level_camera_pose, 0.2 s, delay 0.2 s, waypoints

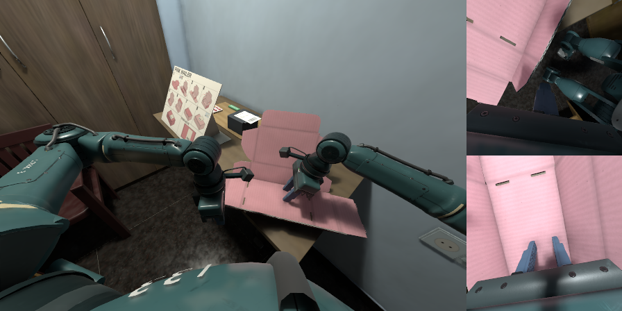R 176 423 304, -28 96 7, 24 0 97, 32. L -34 403 205, 12 99 -12, 0 -12 -99, 0. Base. Camera 440, 0 65 76, 100 0 0
R544606326472596507524500597032 L491601301512599488500488401000 B500500500

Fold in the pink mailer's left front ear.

R544608326472596506523500597032 L490602302511599488501487401000
